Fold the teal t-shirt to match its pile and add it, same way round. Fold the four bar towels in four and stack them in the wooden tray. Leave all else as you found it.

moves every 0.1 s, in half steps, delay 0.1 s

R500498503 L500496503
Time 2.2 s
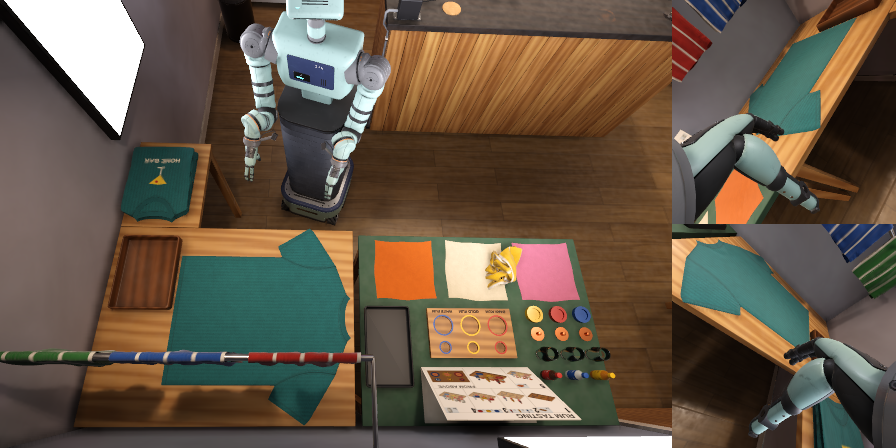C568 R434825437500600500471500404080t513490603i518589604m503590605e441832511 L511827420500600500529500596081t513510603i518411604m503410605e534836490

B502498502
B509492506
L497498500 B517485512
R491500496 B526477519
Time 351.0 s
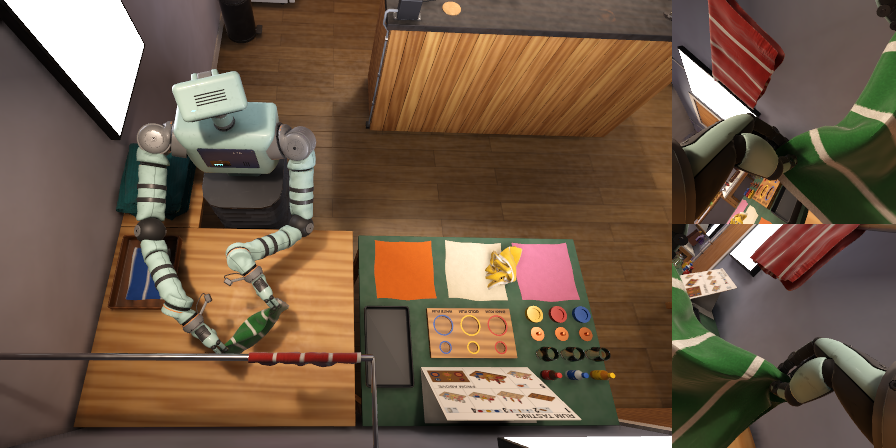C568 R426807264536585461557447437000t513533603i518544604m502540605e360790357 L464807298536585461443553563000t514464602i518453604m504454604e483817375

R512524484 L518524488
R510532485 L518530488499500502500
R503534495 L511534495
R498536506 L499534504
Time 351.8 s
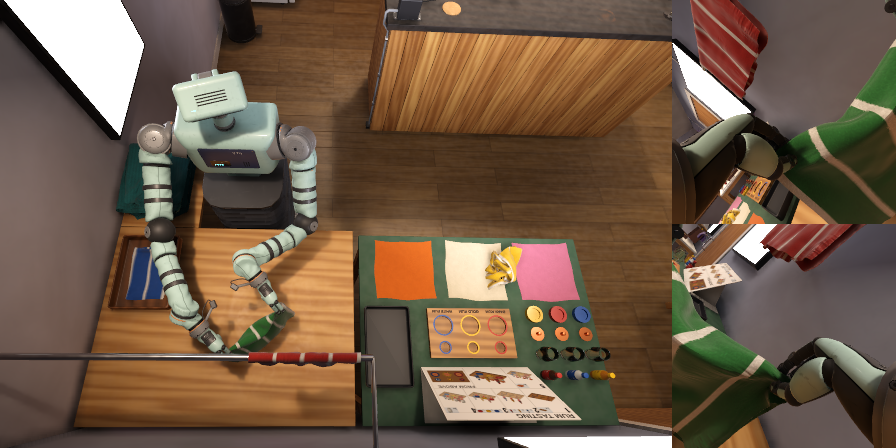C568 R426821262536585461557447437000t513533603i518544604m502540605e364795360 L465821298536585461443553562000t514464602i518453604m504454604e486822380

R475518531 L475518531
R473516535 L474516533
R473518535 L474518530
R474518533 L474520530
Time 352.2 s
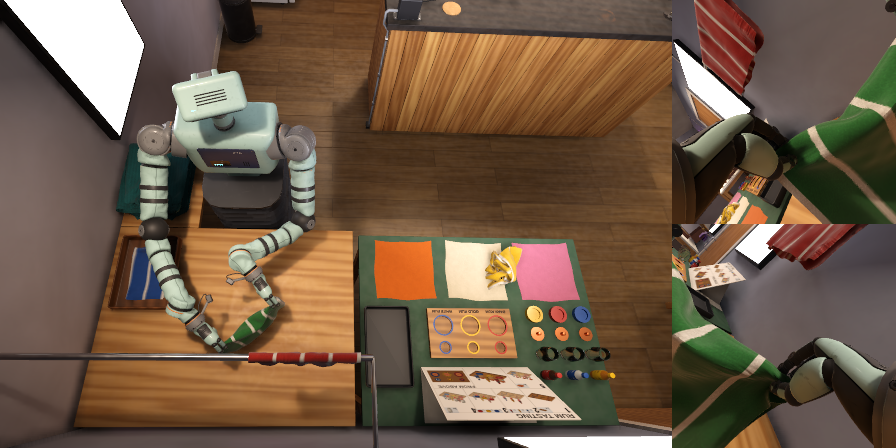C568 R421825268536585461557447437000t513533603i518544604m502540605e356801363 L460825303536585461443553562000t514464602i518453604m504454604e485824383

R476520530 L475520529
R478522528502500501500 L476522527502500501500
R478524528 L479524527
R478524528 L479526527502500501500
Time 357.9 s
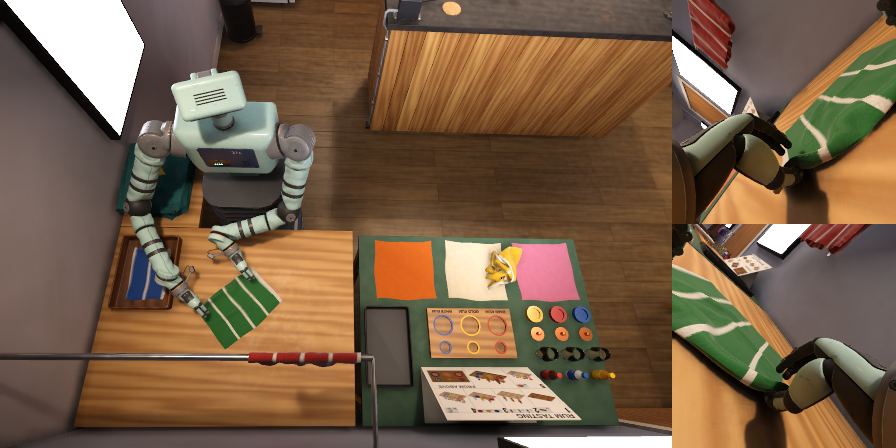C568 R389868303532588465559453435028t513519604i518559606m503559605e328822395 L428868338532588465440547565028t513481604i518440605m503440605e470831395

hold
R502496501
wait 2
R498496506t500499500i500501500m500501500 L497496508t500501500i500499500m500499500
R492496511500500503500t500498500i500502500m500503500 L492496514t500503500i500497500m500497500
R486494520t500497500i500503500 L487496518502500501500
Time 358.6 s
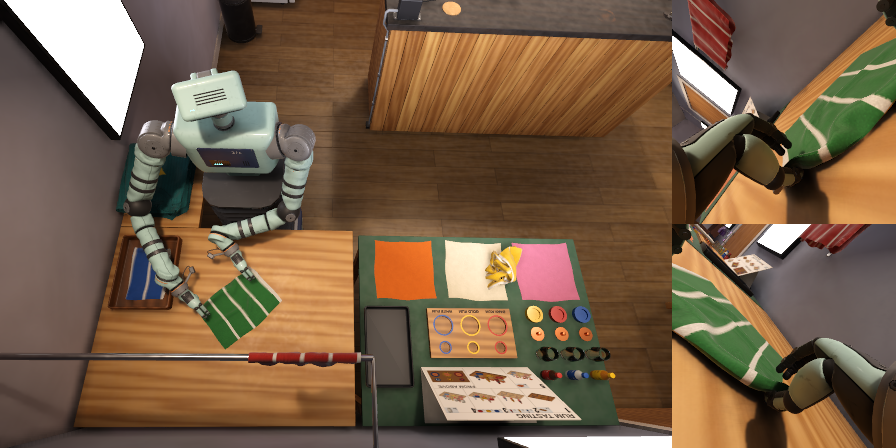C568 R389868303532588465559453435028t513519604i518560606m503560605e328822394 L428868338532588465440547565029t513481604i518440605m503440605e470831396

R483492524502500501500 L484494523503500502500t500503500i500498500e488502506
R480490525503500502500m500501500 L480490525502500504500
R481488526505500503500t500498500i500502500m500502500 L480488525502500504500i500499500m500499500
R485484521505500503500 L485484521505500503500
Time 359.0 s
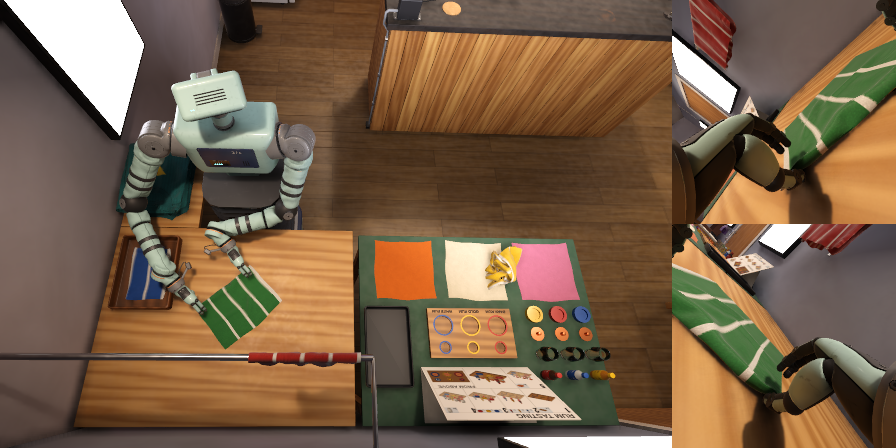C568 R385867307530589467560455434033t512516604i518562606m503562605e323821398 L424867342530589466440545566034t512484604i518437605m503437605e467832398

R491480516505502503500 L490480515505502503500t500501500i500499500m500499500
R499476509504504505500 L498478506505504503500i500499500
R503474502504506505500t500499500i500501500m500501500 L504476501505506503500t500502500i500499500m500499500
R504474501505506503500 L507474497504508505500i500499500
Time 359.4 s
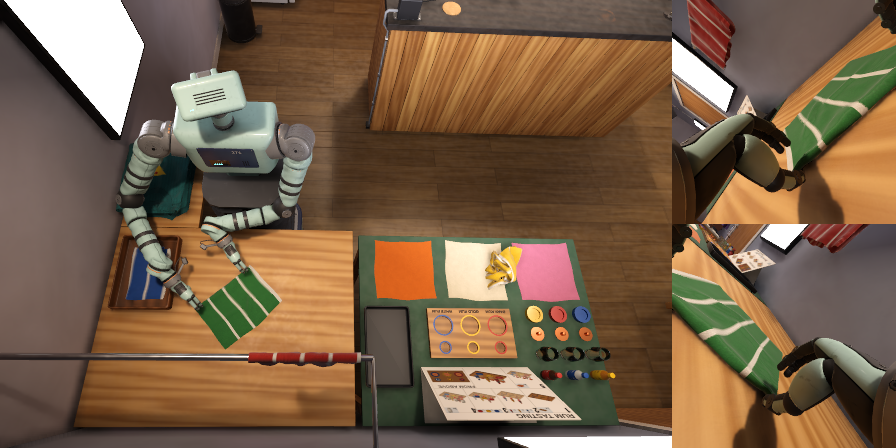C568 R382863310527591469560459432036t512515604i518564606m503564605e320821401 L421863346527591469440541568036t512485604i518436605m503436605e466833401

R503470500505506503500t500498500m500501500 L509472494504508505500i500499500m500499500
R503466500505508503500 L513468489505506503500
R504466501505508503500i500501500m500501500 L515466486503506502500i500499500m500499500
R504472501502506504500 L518472486503506502500
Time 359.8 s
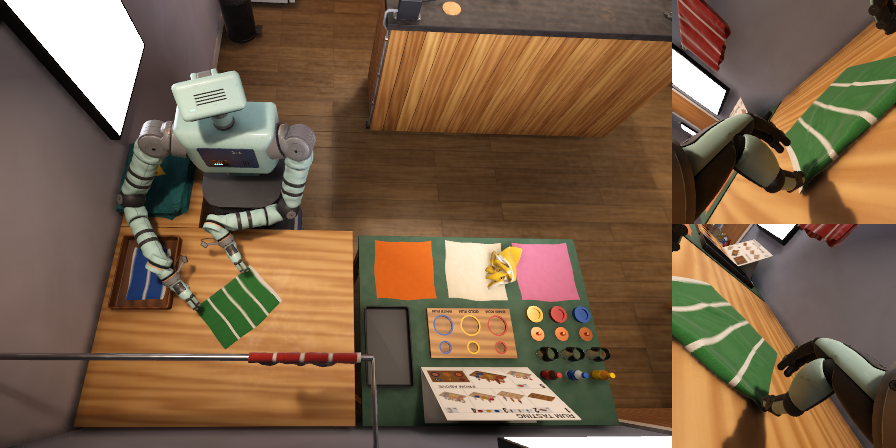C568 R382858310523593472558463427039t512513604i518565606m503565605e321822402 L423857344522593471442536573039t512486604i518435605m503435605e470833399

R504478501500504503500 L515478486
R503486500 L510486493500502500500
hold
hold
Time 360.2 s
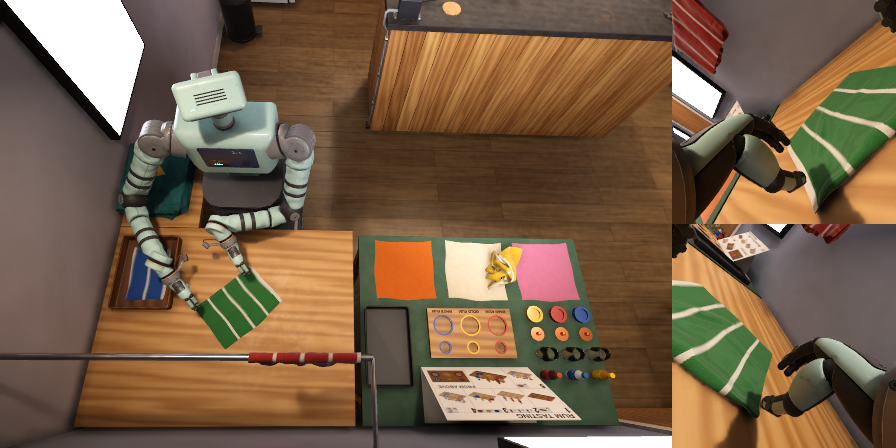C568 R383853310520594472556465425040t512513604i518565606m503566605e322822401 L425853341520594472444535575039t512486604i518435605m503435605e473832397

hold
R504494505503506502500 L506494492502506501500t500501500
R504490508506512502500i500501500m500501500 L513492482505512503500i500499500m500499500e526492481
R507486510508520503500 L520488472508520503500
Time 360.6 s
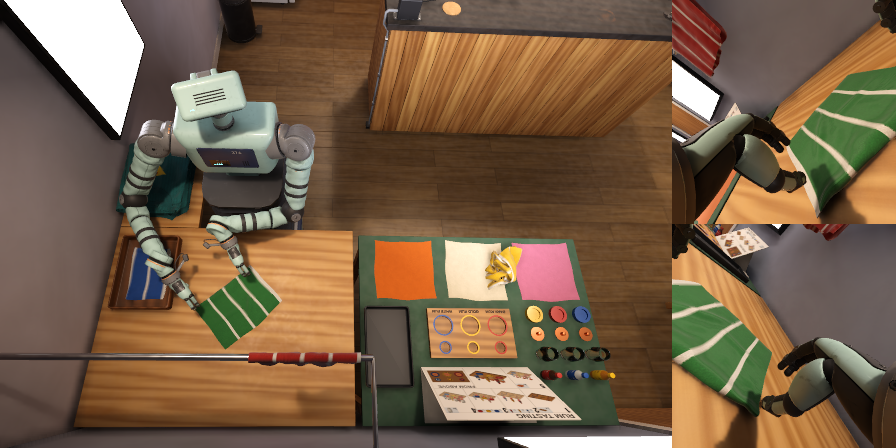C568 R383853310519594473554467422040t512513604i518566606m503566605e323822401 L426853339519594472447534578040t512487604i518435605m503435605e474832396

R509484511508526503500t501499500 L523486465509526504500t501501500i500499500
R509484511509528504500 L525486461509528504500
R509486511509528504500t500498500i500501500m500501500 L522486462509528504500t500502500i500499500m500499500
R509488511509528504500t500499500 L519488462510526503500
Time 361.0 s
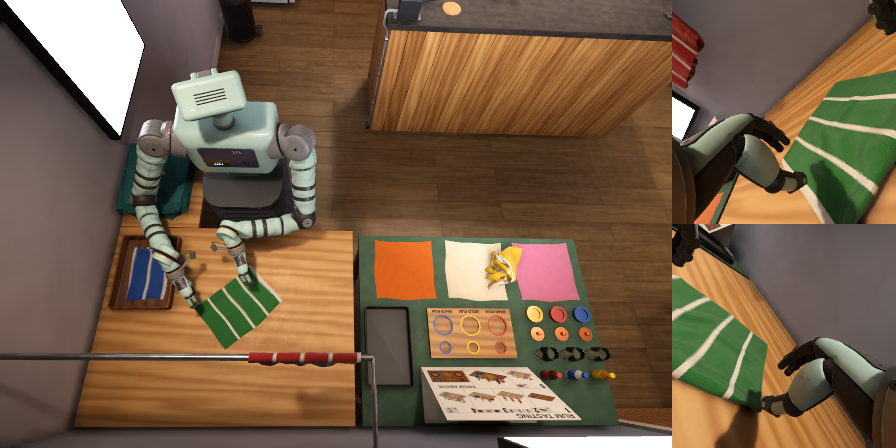C568 R384850312512597477538474411041t513512604i518566606m503567605e329827403 L430850332512596476462527589041t513488604i518434605m503434605e486827387

R509490511509528504500t500499500i500501500 L518490464512526504500i500499500m500499500e557448450
R511492513509528504500t500499500 L515490464511528505500e556442452
R511492513509528504500i500501500m500501500 L513492465509528504500i500499500m501499500
R512492511509528504500 L509494467509528504500
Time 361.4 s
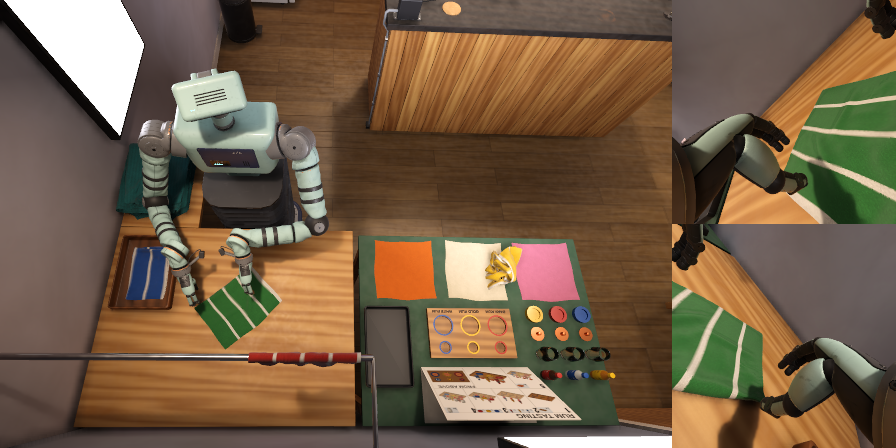C568 R385849315505598482519481404043t513511604i518567606m503567605e338832404 L433849323505598482481519596044t513489604i518433605m503433605e498816376

R512496511508528503500 L506494467508528503500m500499500
R512498511507530500500e547510499 L502496470507530500500
R514500512506530499500e536504494 L501498471506530499500
R515502510506530499500e527500492 L500500468504530501500
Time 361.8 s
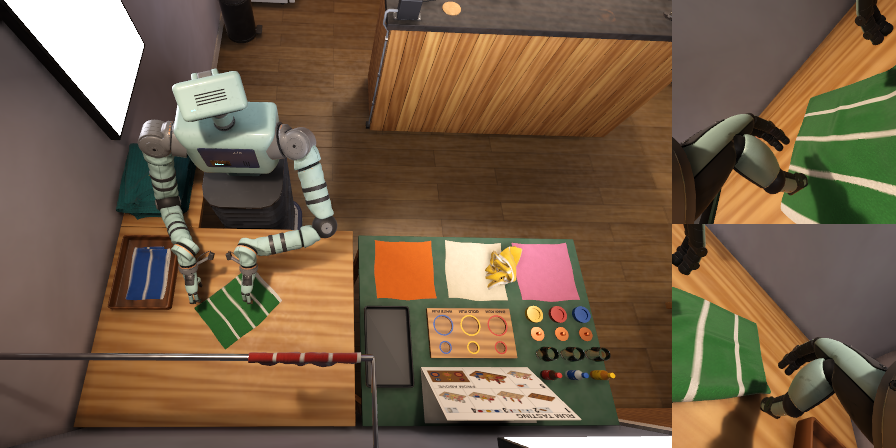C568 R388849317501599488496488401044t513511604i518568606m503568605e349835404 L434849316501599487503513599044t513489604i518432605m503432605e505806370

R516502512506528499500e525500489 L500504468504530501500
R516504512504528498500e525500489 L501504471506528499500
R519506511504530498500e527500490 L500504473504528498500
R522508511504530501500e531496488 L498506472504530498500
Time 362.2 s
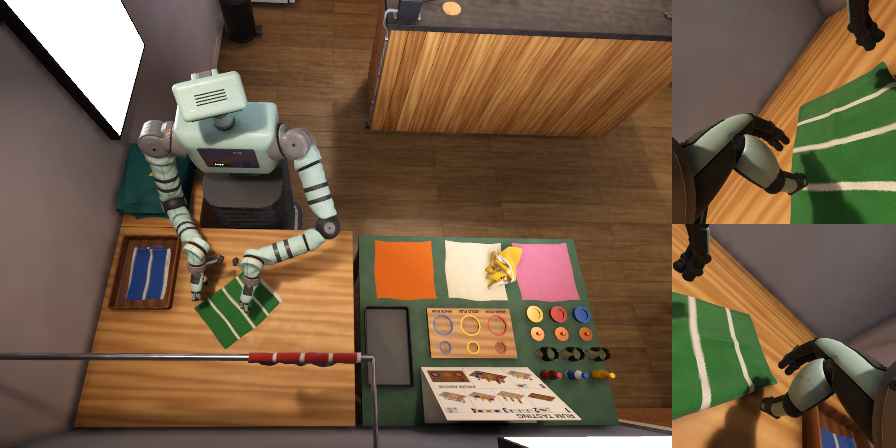C568 R391850319500600491474491404044t513511604i518568606m503568605e355835403 L434850309500600491525509596045t513489604i518432605m503432605e508799367

R522510511504528501500e533496489 L498510472506530499500
R522510511504530498500e534496490 L499510474504530501500
R525512510504530498500e535496488 L499512474503530500500
R525514510504528498500e537494489 L499512474504530498500
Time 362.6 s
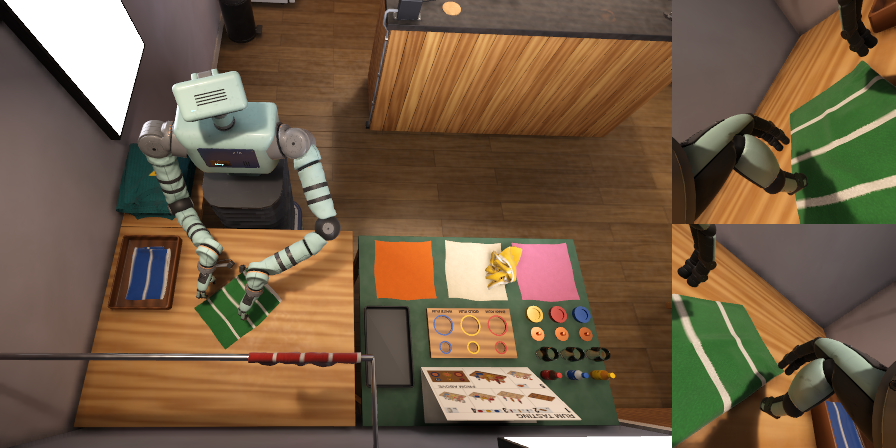C568 R396853321499600495453495412044t513511604i518568606m503568605e363834401 L434853303499600495547505588045t513489604i518432605m503432605e507794364

R525516510504528498500e543494494 L497516476504530498500
R526518509504530498500e545492492 L496516478504530498500
R527518510504528498500e540490489 L496516478504528498500
R523514509504522498500e531490490 L496514482503522500500
